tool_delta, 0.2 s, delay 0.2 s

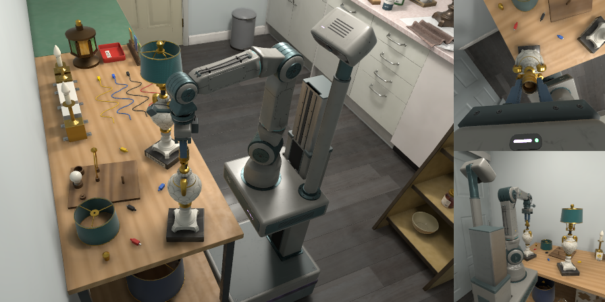R -90 816 901, 0 100 0, -7 0 100, 31. Base. Camera 1204, 4 67 74, 100 -5 0

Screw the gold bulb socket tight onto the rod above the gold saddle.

R499498503500500607494 B500500500
